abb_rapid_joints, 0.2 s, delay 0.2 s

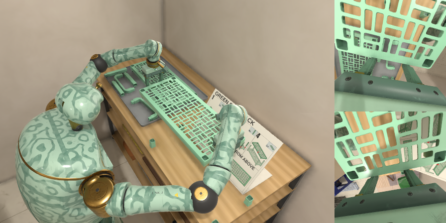R joints 116 43 -79 78 149 -142 2, 591 -296 1019, 0 -2 -100, 100 0 0, 70. L joints 119 39 -83 79 149 -137 4, 591 255 1022, 1 2 -100, -100 -1 -1, 70. Torso joints 199. Base. Camera 71 -696 1825, 39 62 -68, 84 -54 -1
T_ROB_R: MoveAbsJ [115.9,42.6,-78.9,77.9,149.0,-142.5,2.2], vmax, fine, tool0;
T_ROB_R: g_MoveTo 70.3;
T_ROB_L: MoveAbsJ [118.7,38.6,-83.1,78.9,148.7,-137.2,4.1], vmax, fine, tool0;
T_ROB_L: g_MoveTo 70.3;
Set_torso [199.3];
Set_base [0.0,0.0,0.0];

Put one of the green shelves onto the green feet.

T_ROB_R: MoveAbsJ [115.9,41.7,-78.8,78.3,149.6,-141.3,3.0], vmax, fine, tool0;
T_ROB_L: MoveAbsJ [118.7,37.8,-82.8,79.2,149.0,-135.7,5.1], vmax, fine, tool0;
T_ROB_L: g_MoveTo 70.2;
Set_base [0.0,-22.7,0.0];
